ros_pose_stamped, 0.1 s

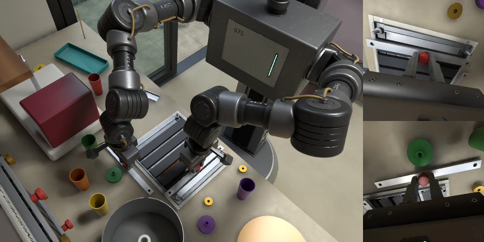R 617 -114 34, 0 0 -100, -12 -99 0, 23. L 489 68 55, 0 0 -100, 99 -12 0, 23. Base. Camera 855 281 886, -46 -35 -82, -64 77 3
right_pose: {position: {x: 0.6169, y: -0.1136, z: 0.0342}, orientation: {x: 0.998, y: -0.058, z: 0.002, w: 0.001}}
right_gripper: {position: 0.0232}
left_pose: {position: {x: 0.4888, y: 0.0678, z: 0.0547}, orientation: {x: -0.747, y: -0.664, z: 0.002, w: 0.002}}
left_gripper: {position: 0.0232}
base: {forward: 0.0000, left: 0.0000, turn_left: 0.000}

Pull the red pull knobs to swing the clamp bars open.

right_pose: {position: {x: 0.6171, y: -0.1136, z: 0.0330}, orientation: {x: 0.998, y: -0.058, z: 0.002, w: 0.001}}
right_gripper: {position: 0.0382}
left_pose: {position: {x: 0.4879, y: 0.0680, z: 0.0535}, orientation: {x: -0.747, y: -0.664, z: -0.001, w: -0.002}}
left_gripper: {position: 0.0382}
base: {forward: -0.0001, left: 0.0000, turn_left: 0.000}
